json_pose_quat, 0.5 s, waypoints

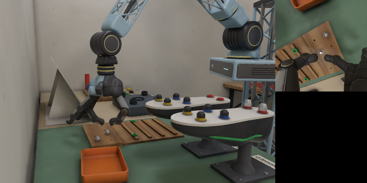R 653 371 53, -1 0 -100, 99 -14 0, 17, tips 0 -22 158, 30 125 157, 0 19 161, -30 121 160. Camera 526 1162 316, 2 -98 -18, -100 -3 1
{"arm": {"position": [0.653, 0.371, 0.053], "rotation": [0.000, -0.755, -0.656, 0.004], "gripper": 0.017, "thumb": [0.000, -0.022, 0.158], "index": [0.030, 0.125, 0.157], "middle": [0.000, 0.019, 0.161], "ring": [-0.030, 0.121, 0.160]}}

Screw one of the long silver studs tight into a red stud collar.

{"arm": {"position": [0.654, 0.372, 0.021], "rotation": [-0.001, -0.753, -0.658, 0.001], "gripper": 0.018, "middle": [0.000, 0.019, 0.160], "ring": [-0.030, 0.125, 0.157]}}
